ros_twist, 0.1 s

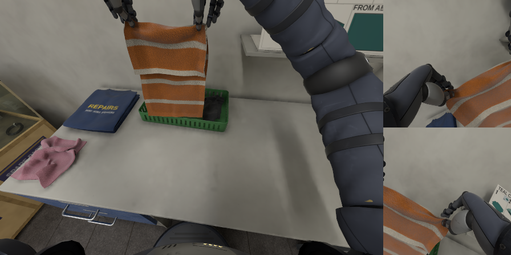R 593 -18 833, 43 7 -90, 90 -11 42, 2, tips 12 36 124, 22 52 126, 10 54 127, -13 48 122, -27 49 110. L 616 173 835, 40 -17 -90, -90 12 -42, 0, tips 17 -36 125, 22 -51 126, 2 -49 125, -12 -47 122, -28 -49 109. Base. Head 0 49. Camera 128 0 923, 66 0 -75, 0 -100 0

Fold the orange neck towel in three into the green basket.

right_twist: {linear: {x: 0.000, y: 0.000, z: 0.000}, angular: {x: 0.00, y: 0.00, z: 0.00}}
right_gripper: {position: 0.000}
right_thumb: {thumb_x: 0.000, thumb_y: 0.000, thumb_z: 0.000}
right_index: {index_x: 0.000, index_y: 0.000, index_z: 0.000}
right_middle: {middle_x: 0.000, middle_y: 0.000, middle_z: 0.000}
right_ring: {ring_x: 0.000, ring_y: 0.000, ring_z: 0.000}
right_little: {little_x: 0.000, little_y: 0.000, little_z: 0.000}
left_twist: {linear: {x: 0.000, y: 0.000, z: 0.000}, angular: {x: 0.00, y: 0.00, z: 0.00}}
left_gripper: {position: 0.000}
left_thumb: {thumb_x: 0.000, thumb_y: 0.000, thumb_z: 0.000}
left_index: {index_x: 0.000, index_y: 0.000, index_z: 0.000}
left_middle: {middle_x: 0.000, middle_y: 0.000, middle_z: 0.000}
left_ring: {ring_x: 0.000, ring_y: 0.000, ring_z: 0.000}
left_little: {little_x: 0.000, little_y: 0.000, little_z: 0.000}
cmd_vel: {linear: {x: 0.000, y: 0.000}, angular: {z: 0.00}}
head: {pan: 0.00, tilt: 0.00}
